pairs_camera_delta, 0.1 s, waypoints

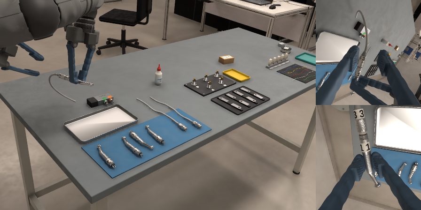R -256 -82 1060, -17 96 20, 57 -7 82, 12. L -389 -127 1055, 40 24 88, 23 -96 16, 34. Camera 678, 7 -86 -50

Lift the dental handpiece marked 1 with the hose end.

R: position x=-32 y=-25 z=+18 rotation rx=-2.5 ry=-1.4 rz=+0.0 grip=-12 | L: position x=+11 y=+2 z=+13 rotation rx=+7.4 ry=+6.3 rz=+1.2
